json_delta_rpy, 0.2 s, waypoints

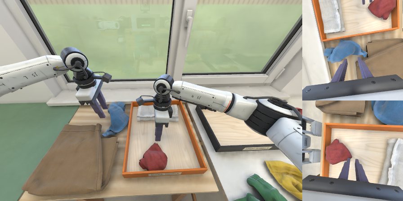R 428 -31 67, -18 5 -98, 98 1 -18, 20. L 513 229 146, 9 -3 -100, -100 -5 -8, 42. Base. Head 0 41. Camera 154 0 530, 75 0 -66, 0 -100 0

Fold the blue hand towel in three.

{"right": {"position": {"x": 5.6, "y": -5.2, "z": 14.0}, "rotation": {"roll": 1.6, "pitch": -5.0, "yaw": -2.9}, "grip": 0.17}, "left": {"position": {"x": 14.0, "y": -16.8, "z": -3.4}, "rotation": {"roll": 0.0, "pitch": 0.3, "yaw": -0.1}, "grip": 0.32}}
